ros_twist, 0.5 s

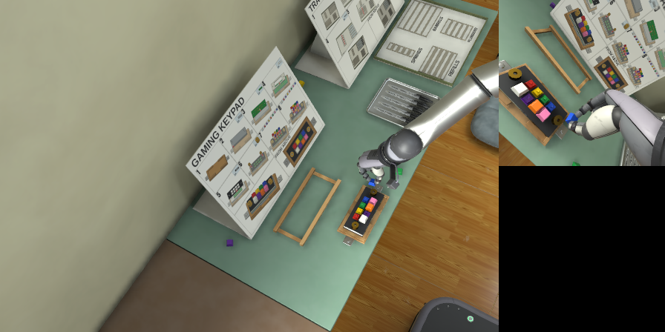R 480 -116 72, -20 -1 -98, 98 2 -20, 4, tips 13 28 105, 14 49 105, 6 38 53, -8 36 47. Base. Camera 273 583 1312, 35 -40 -85, -84 -53 -10

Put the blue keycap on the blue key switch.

twist: {linear: {x: 0.000, y: 0.046, z: -0.030}, angular: {x: 0.01, y: 0.03, z: -0.01}}
gripper: {position: 0.000}
thumb: {thumb_x: 0.000, thumb_y: 0.000, thumb_z: 0.000}
index: {index_x: 0.000, index_y: 0.000, index_z: 0.000}
middle: {middle_x: 0.000, middle_y: 0.000, middle_z: 0.000}
ring: {ring_x: 0.000, ring_y: 0.000, ring_z: 0.000}
cmd_vel: {linear: {x: 0.000, y: 0.000}, angular: {z: 0.000}}
